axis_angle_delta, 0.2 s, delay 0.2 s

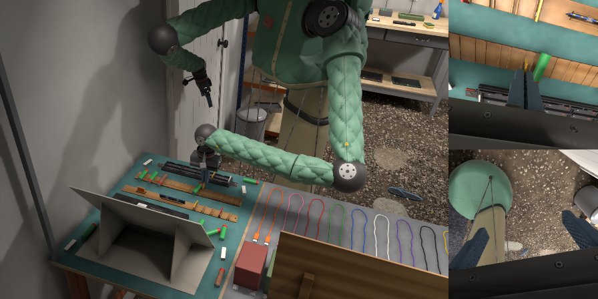R 227 -395 86, -29 0 -96, -18 -98 5, 110. L 563 176 68, 0 0 -100, 63 -77 0, 2. Base. Camera 1153 1152 1004, -47 -68 -57, -84 53 6

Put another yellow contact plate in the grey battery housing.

right position: 0.0 0.0 0.0
left position: -2.8 -10.3 -0.8; rotation: 0.07 -0.98 -0.18 0.1; gripper: 0.0
base: 0.0 0.0 0.0
